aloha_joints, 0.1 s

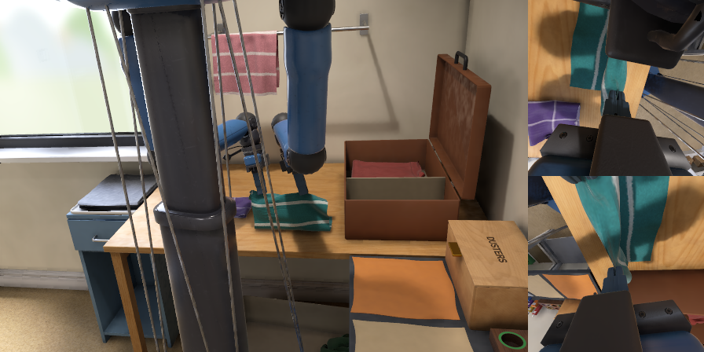R joints -30 5 90 -12 -110 -76, 388 -88 898, -13 -29 -95, 96 21 -19, 2. L joints -21 -3 101 16 -101 -53, 355 43 901, -17 -23 -96, -95 -21 21, 3. Torso joints 811. Base. Camera -895 -507 1516, 85 37 -38, 37 -93 -8
[-0.371, -0.059, 1.761, 0.281, -1.770, -0.919, 0.04, -0.518, 0.087, 1.579, -0.201, -1.924, -1.334, 0.02, 0.811, 0.000, 0.000, 0.000]

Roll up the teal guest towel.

[-0.385, -0.072, 1.848, 0.232, -1.766, -0.914, 0.06, -0.519, 0.072, 1.666, -0.224, -1.916, -1.335, 0.06, 0.811, 0.000, 0.000, 0.000]
